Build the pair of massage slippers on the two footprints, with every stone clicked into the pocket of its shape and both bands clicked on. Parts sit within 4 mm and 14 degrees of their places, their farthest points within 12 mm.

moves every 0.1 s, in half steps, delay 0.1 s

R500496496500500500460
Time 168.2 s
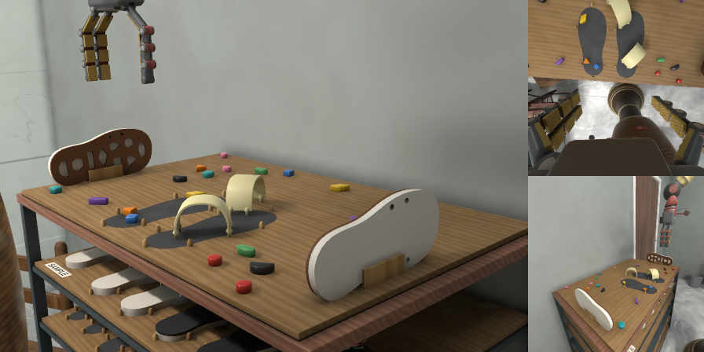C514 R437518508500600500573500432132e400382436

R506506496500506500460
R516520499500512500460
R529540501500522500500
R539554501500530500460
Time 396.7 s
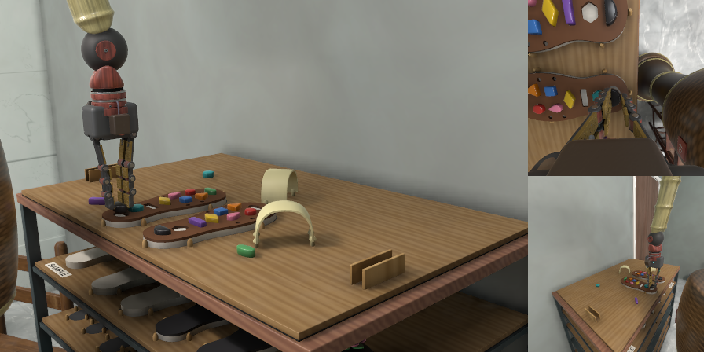C514 R424574534500600500424500435019e392407523

R498516499
R498516499
R496502500
R496486500
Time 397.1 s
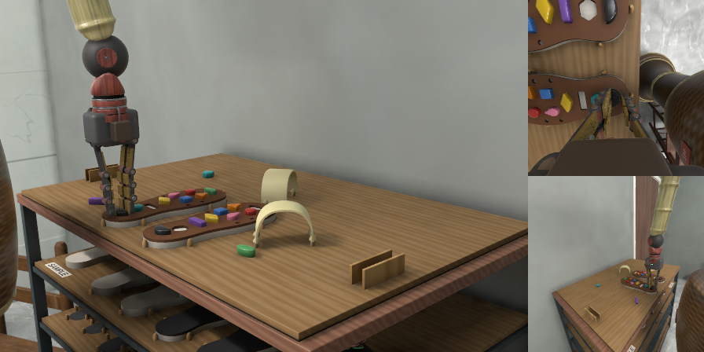C514 R425577534500600500424500435019e394409523

R496484500
R496486498
R496492498
hold
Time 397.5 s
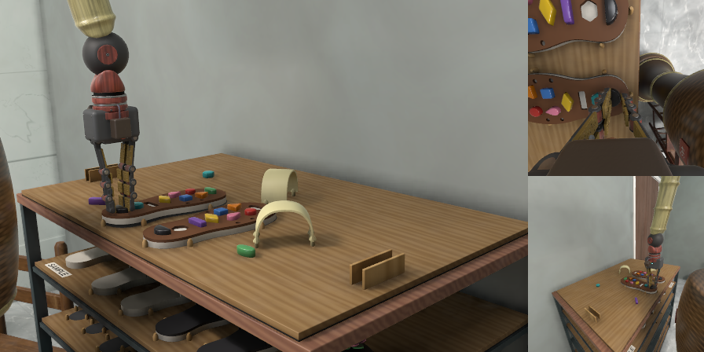C514 R425576534500600500424500435019e393408523

hold
R496500498500498500510
R496506498500498500506
R496506498
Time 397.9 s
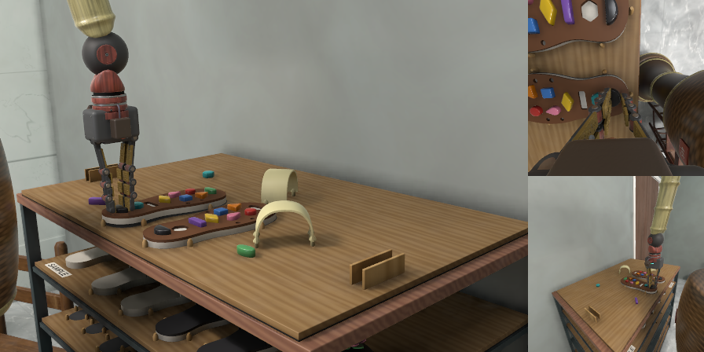C514 R425576534500600500424500435019e393408523

hold
R497500501500500500500
hold
R498498499
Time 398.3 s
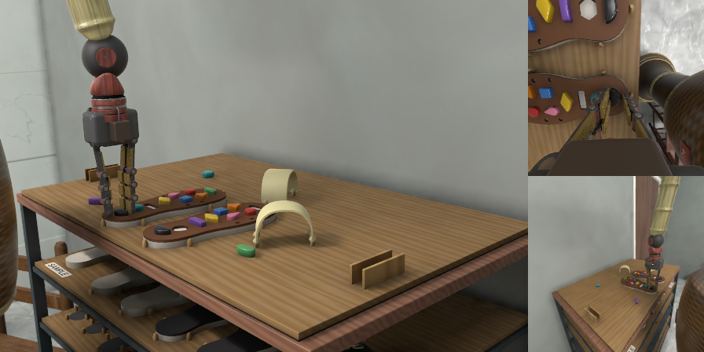C514 R424577534500600500424500435025e394409523

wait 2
R498496499
hold
R497492501
R494474504500496500500
R490456511500492500500
R478460532500480500500
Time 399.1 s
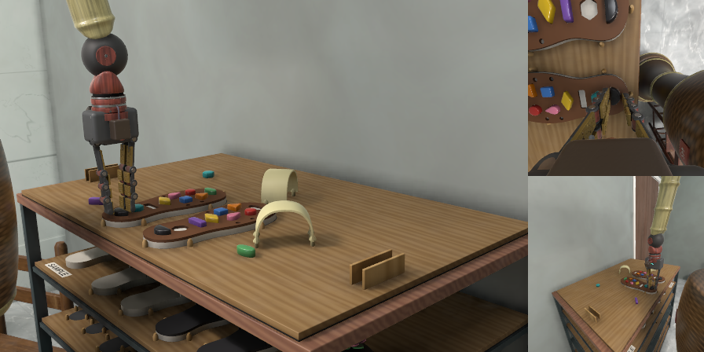C514 R424575535500600500425500434025e392407523

R465476554500468500500
R458490568500460500500
R459494571500458500500
R458498568502458501500
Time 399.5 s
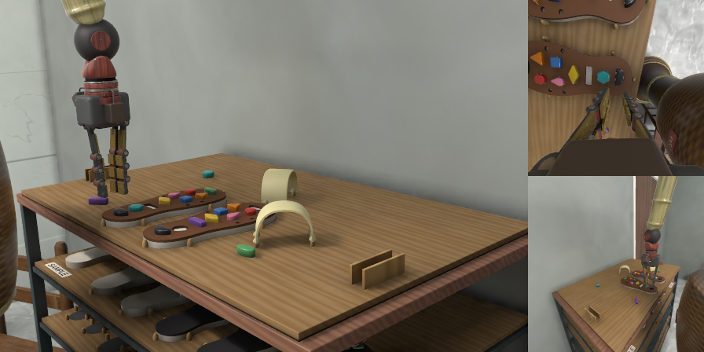C514 R418570544500600500439500421025e385403527

R456502568502460501500
R457506566502460501500
R460508563502462501500
R468510551502468501500
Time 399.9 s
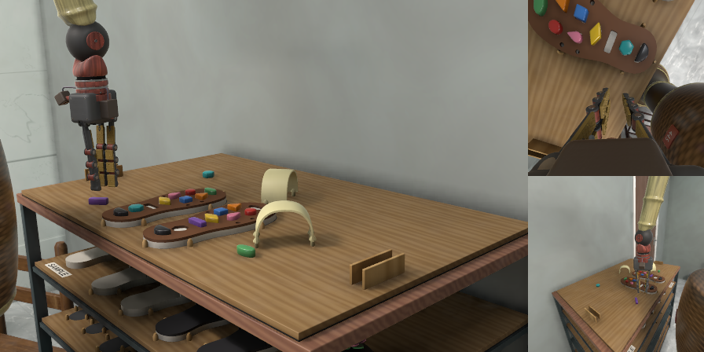C514 R410570558501600499465499406025e381404536

R477510538502476501500
R488508521502486501500
R494502508502494501500
hold
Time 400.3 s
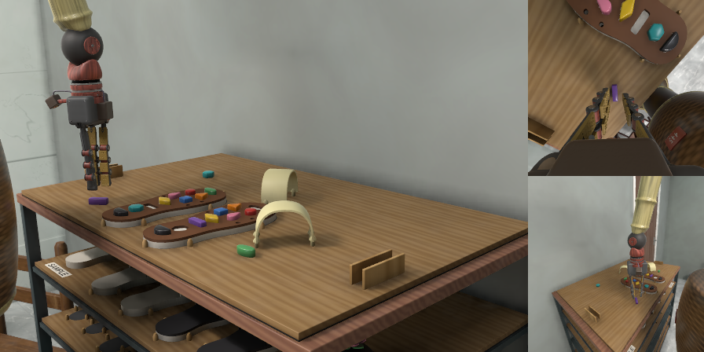C514 R405573567501600499482499402025e379405542

R499498497
R501498498502500501500
hold
hold
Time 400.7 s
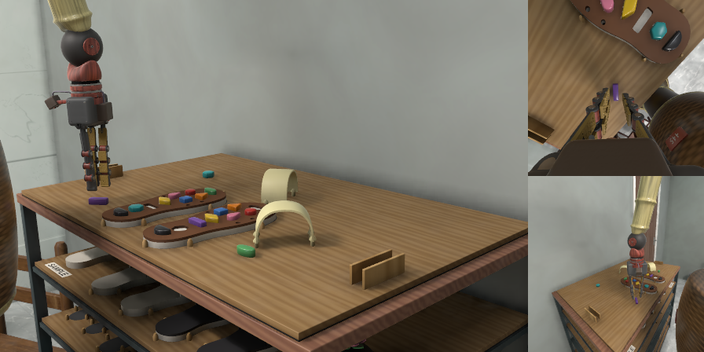C514 R405573567500600500483500402025e379406542

R499514497
R500530496500500500483
R500534496
R501526498
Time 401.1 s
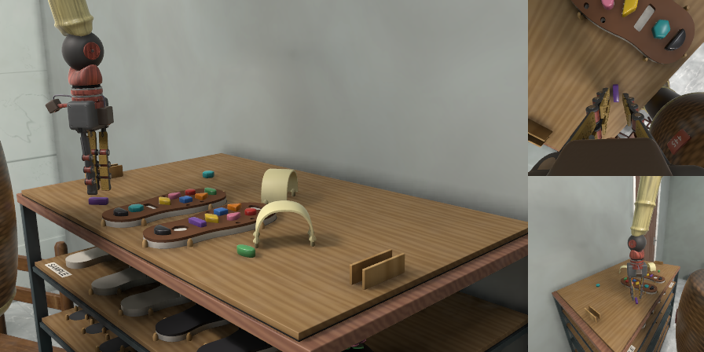C514 R405576567500600500483500401025e381408544

R499512497
hold
hold
R499496497500500500494
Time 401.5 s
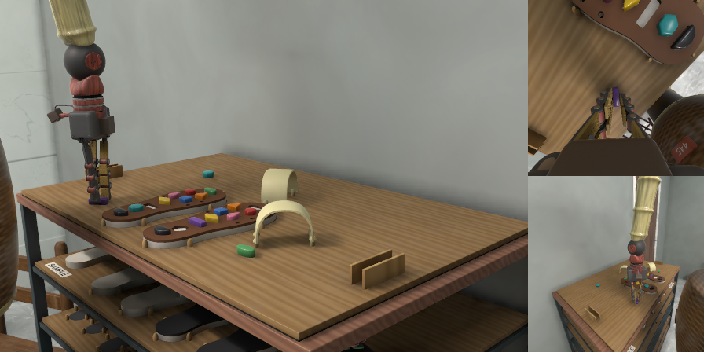C514 R405580567500600500483500401013e383411545

hold
R501494498
R501472498500502500500
R504450495500508500500
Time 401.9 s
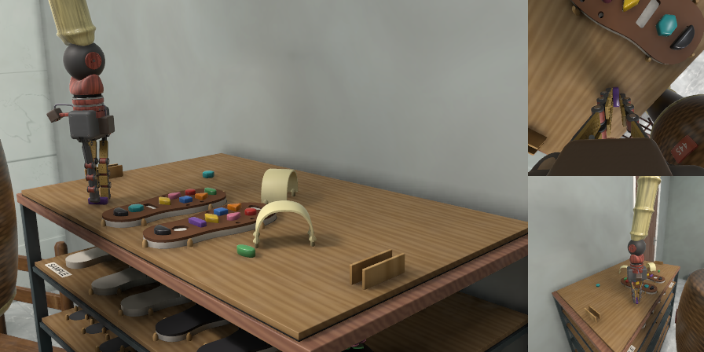C514 R405579567500600500483500401012e383411545

R525448481500520500500
R548462465500532500500
R567476457500540500500
R575484456500542500500
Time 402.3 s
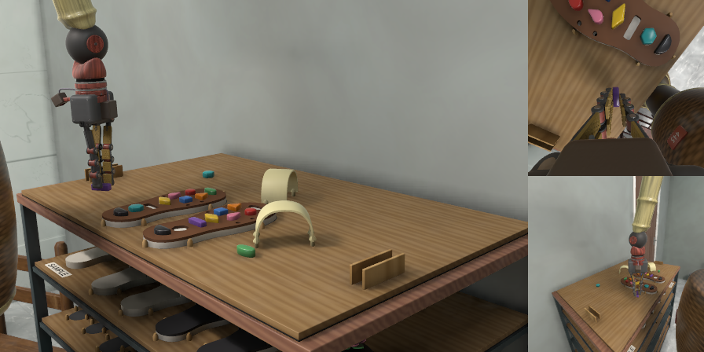C514 R409571564500600500470500405012e381405539

R574492454498542499500
R572498453498542499500
R567506453498540499500
R566510456499538497500
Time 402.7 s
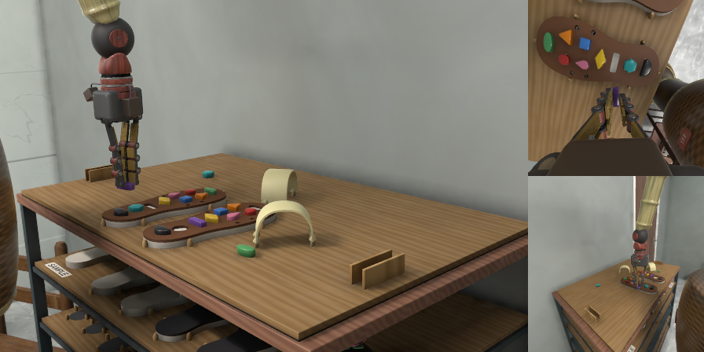C514 R425569555499600500443500418012e388405533

R553514464499532497500
R539514474498524499500
R520510485498514499500
R507504495
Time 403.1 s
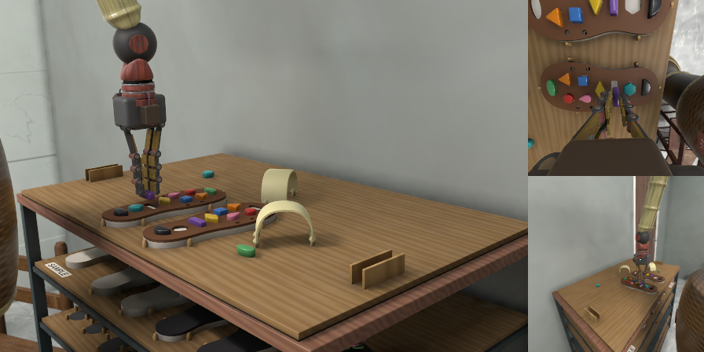C514 R436572548499600500426500433012e396409529

R499500497501502498500
hold
hold
hold
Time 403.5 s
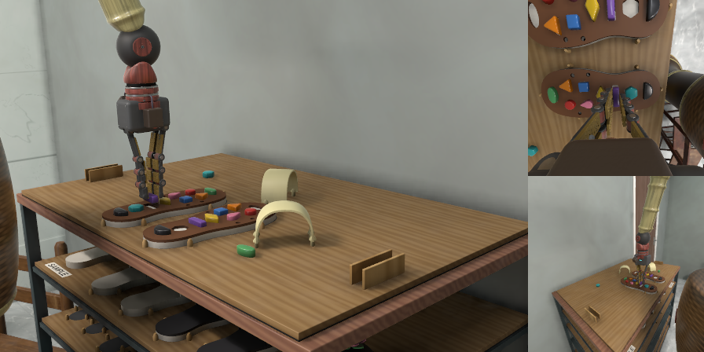C514 R437573547500600500424500435012e397409529

R499504502
R496510503
R497514501
R498512499
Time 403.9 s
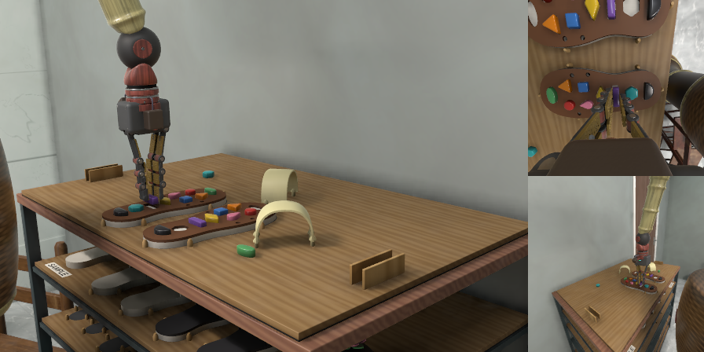C514 R437574547500600500424500435012e398410529

R498514499
R496514498
R496500498
R496488498
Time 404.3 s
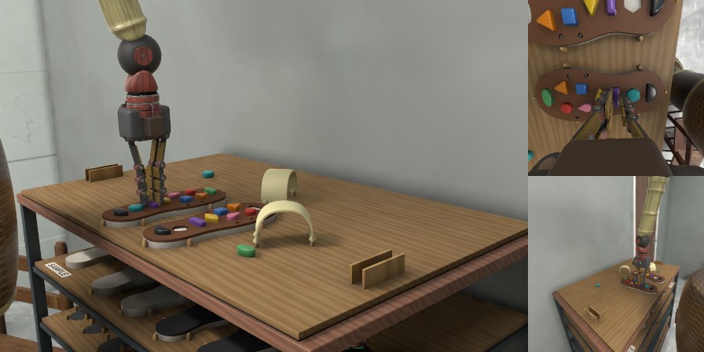C514 R437577548500600500424500435012e399412530

R498484499
hold
Re513492511
R498494499
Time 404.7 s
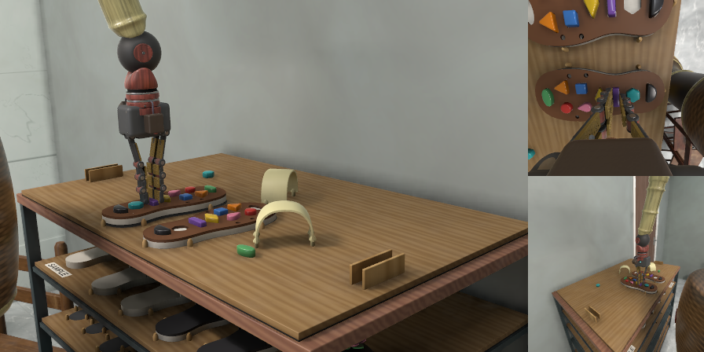C514 R437576548500600500424500435012e398411530

hold
hold
R498502499500500500510
R498508499500500500506
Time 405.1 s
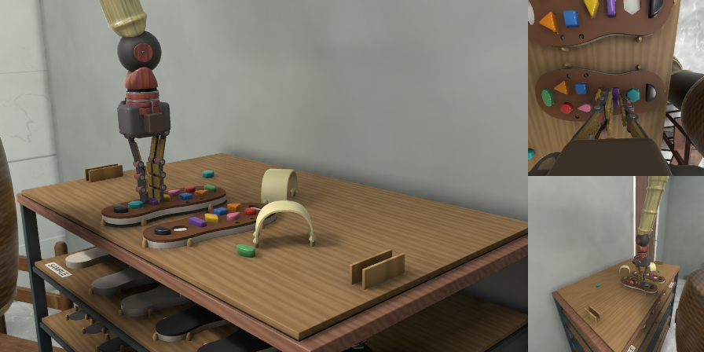C514 R437575548500600500424500435012e399411530

R497508501
hold
hold
hold
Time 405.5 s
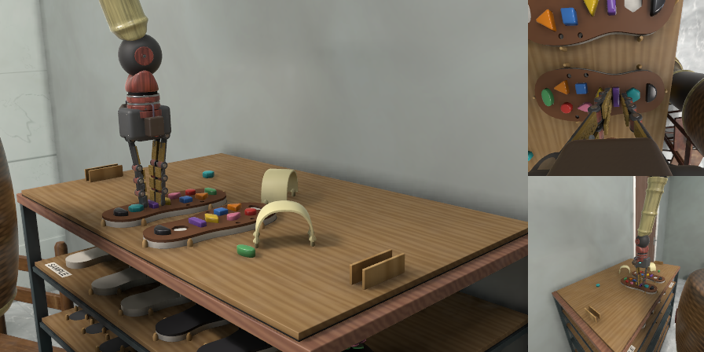C514 R437577548499600500424500435021e400412531

hold
hold
R500474496
R509454491500496500500
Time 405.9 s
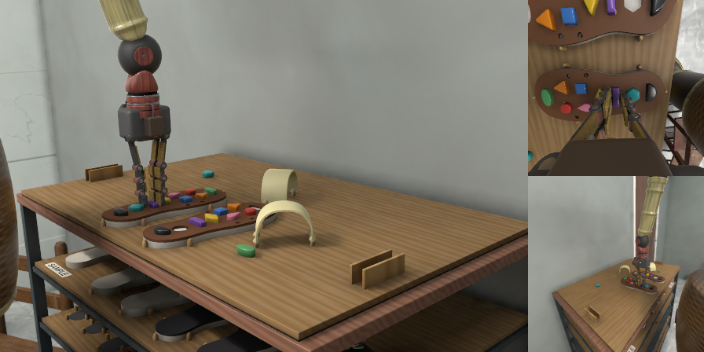C514 R437577548500600500424500435018e400412531

R535452473501486498500
R561466452500474500540
R579476438500468500540
R587480435498468499540
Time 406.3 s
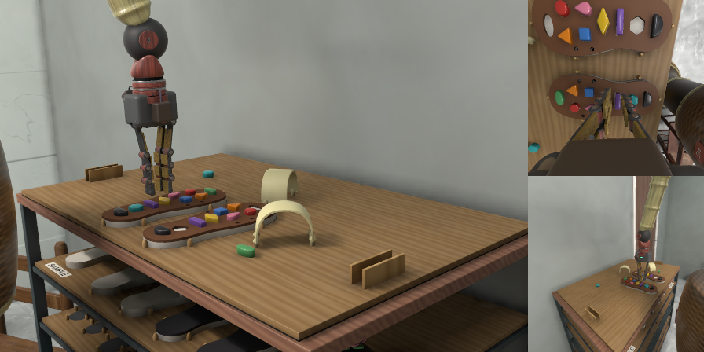C514 R444569543500600500431500428018e399408525

R585482435498468499540
R582480436498468499540
R582478437498468499540
R582480437498468499533
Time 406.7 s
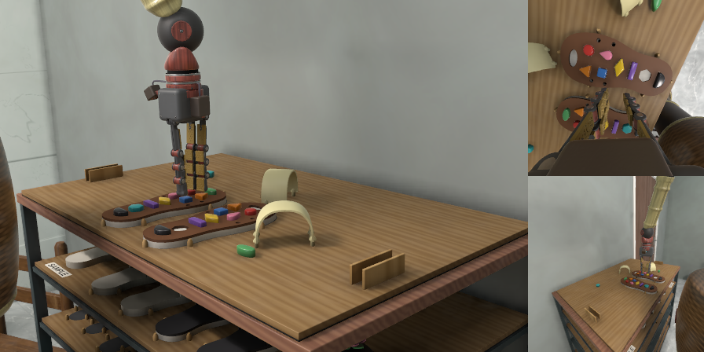C514 R462566529500600501449500414034e406409517

R582480437499466497500
R582480437499466497500
R582480437498468499500
R582484437498468499500
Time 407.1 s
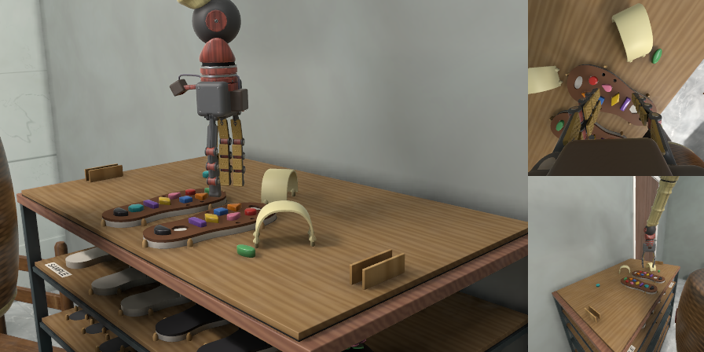C514 R479562517500600501471500404067e413413510

R578492440498470499500
R574496445499472497500
R560496454499476497500
R544496464499482497500
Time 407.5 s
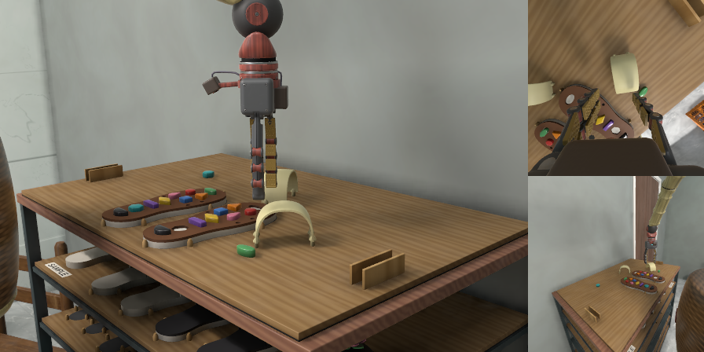C514 R496561504499600500492500400067e421419504

R526494479499490497500
R509496491501494498500
R501496498500498500500
hold
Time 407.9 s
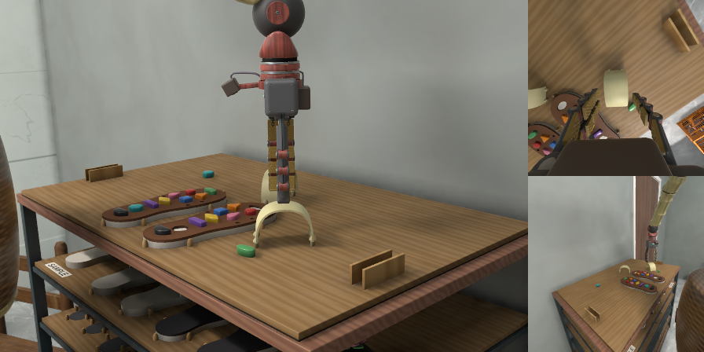C514 R503561499500600500502500400067e424422501

R498496499
hold
hold
hold
R496496500
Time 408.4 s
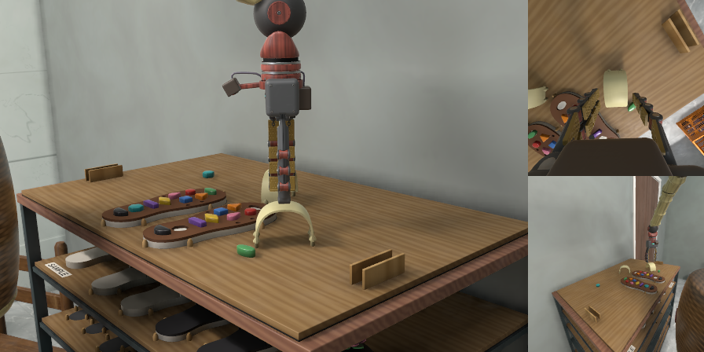C514 R503561499500600500502500400067e425423501

hold
R496496500
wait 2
R497516501
R497534501501500498479
R496542500
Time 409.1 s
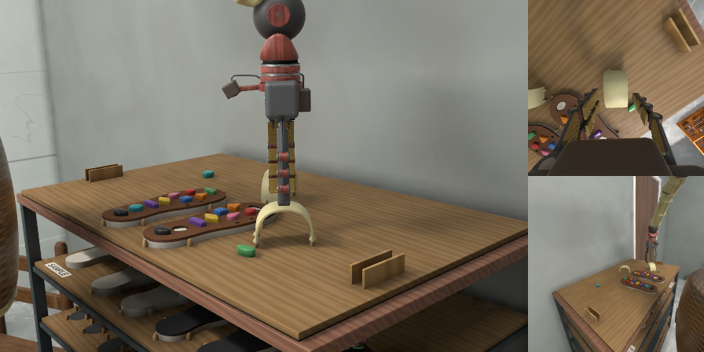C514 R503563499500600500502500400067e425423501

R498530499
R496514500
R496500500498500499500
hold
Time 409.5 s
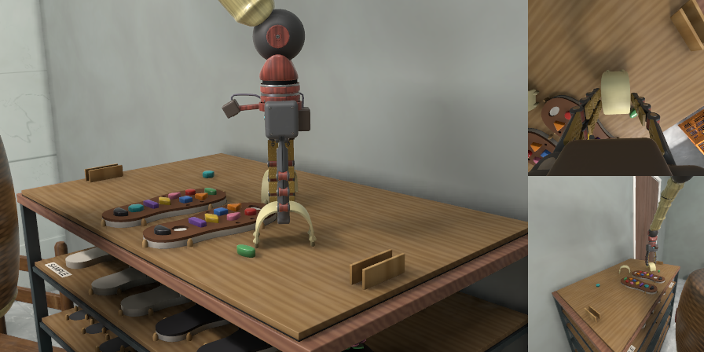C514 R503569499500600500502500400058e427427501

R497496501500500500488
hold
R498492499
R498472499
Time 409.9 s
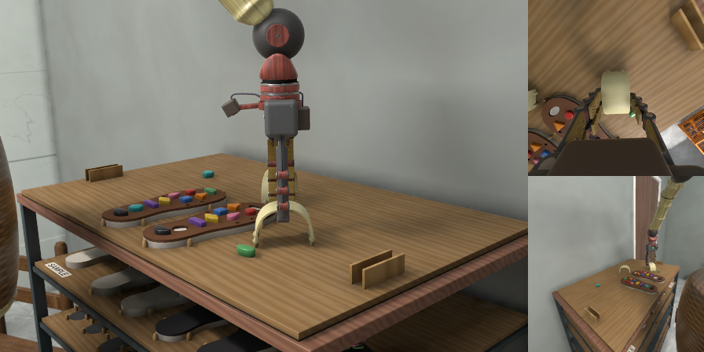C514 R503569499500600500502500400052e427427501

R494452504500504500500
R473442527500514500500
R450450553500526500500
R436460573500532500500
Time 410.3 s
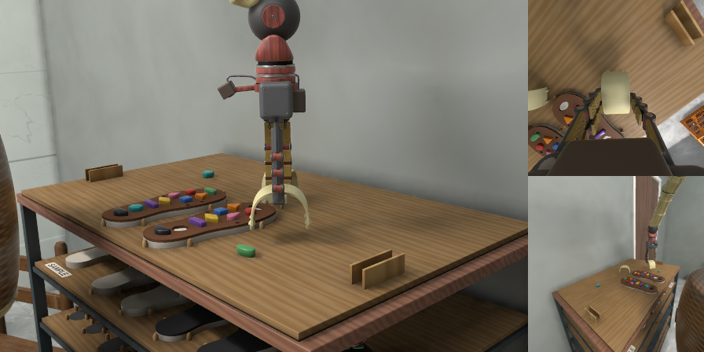C514 R500561502500600500495500400052e424422502

R430472580500532500500
R428482580501532503500
R428486580501532503500
R429488581502532501500
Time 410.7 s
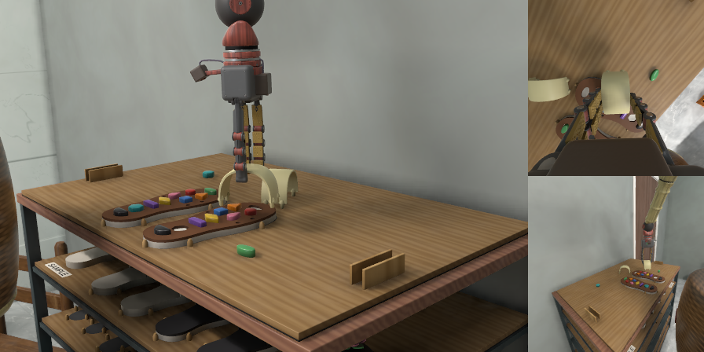C514 R486556519501600499472500404052e414413510

R428492580502532501500
R427496582502532501500
R427502582502532501500
R427508582502532501500
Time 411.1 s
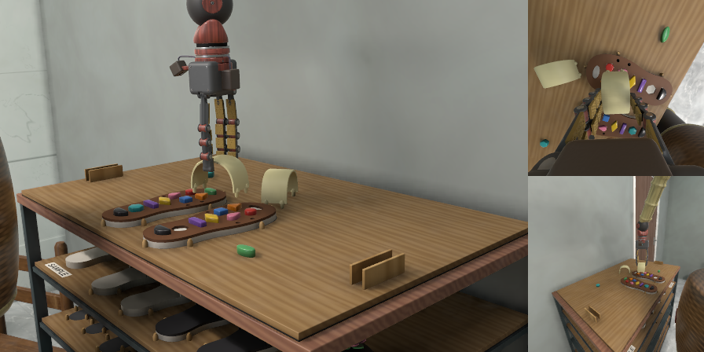C514 R472556535500600499451500413052e406407519

R429510581502532501500
R431512578502532501500
R434516572502530501500
R448518557502524501500
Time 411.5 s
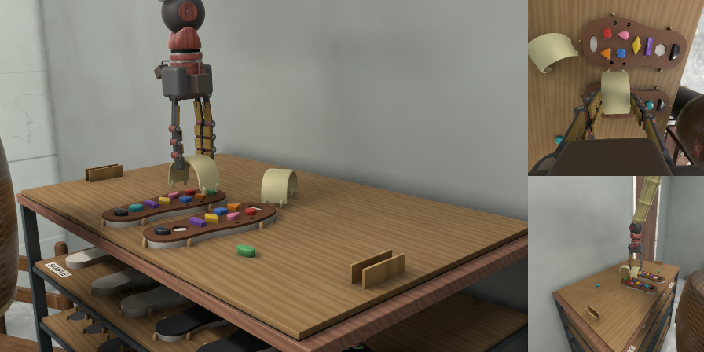C514 R458559552500600499432500426052e400406527

R463518540502518501500
R481514520502510501500
R493508505502506501500
hold
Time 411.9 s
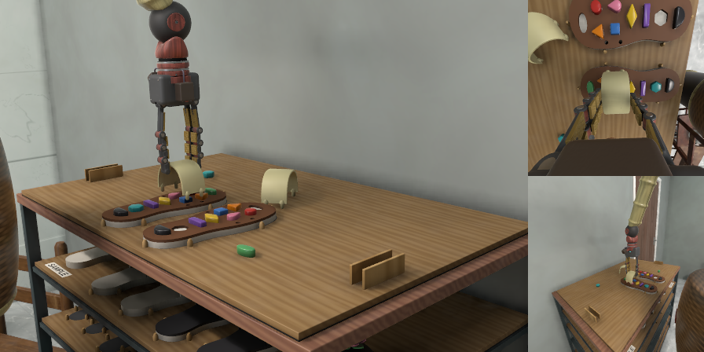C514 R451563559500600500424500435052e398407533

hold
hold
R497496501
hold
hold
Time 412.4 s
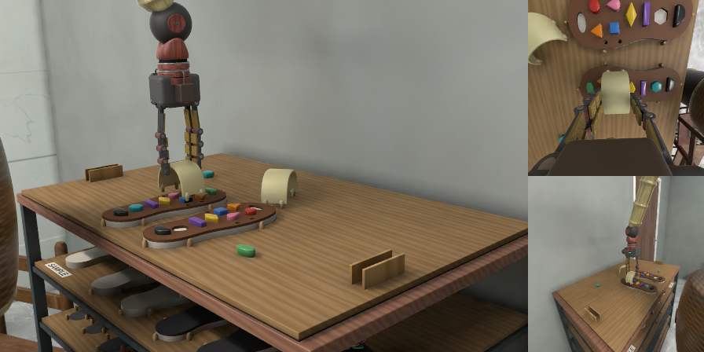C514 R451563559500600500424500435052e399407533

hold
R501496498
hold
R498498499
hold
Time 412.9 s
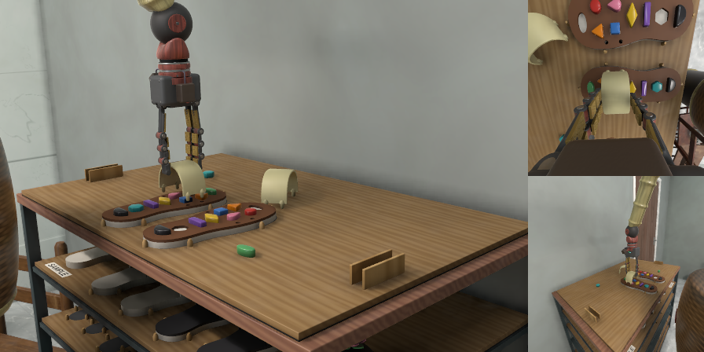C514 R452563559500600500424500435052e399407533

hold
R498500499
R500506500
R500512500498502499500
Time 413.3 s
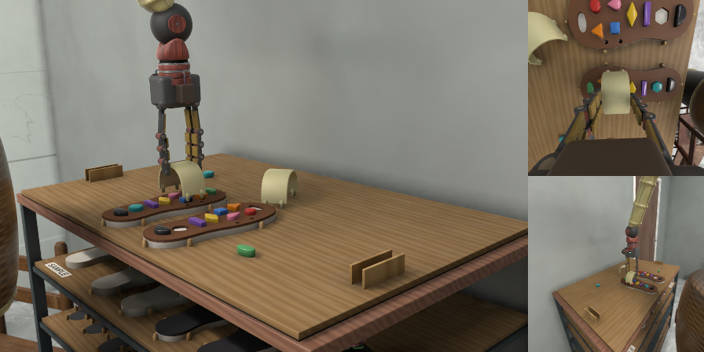C514 R452563559500600500424500435052e399408533

R498512499
R498510499
R498510499501500498500
R498516499
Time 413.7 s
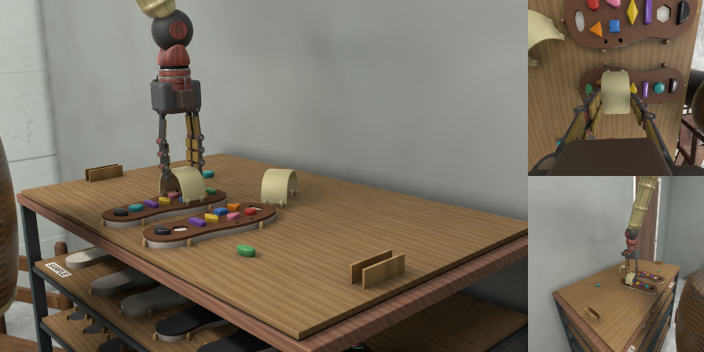C514 R452566559500600499423499436052e401410534

R498518499
R498502499
R500490500
R500488500
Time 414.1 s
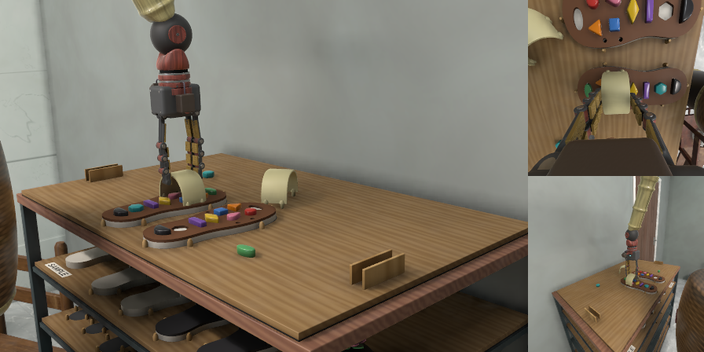C514 R452568559500600500423500436052e402411534

R498486499
hold
hold
hold
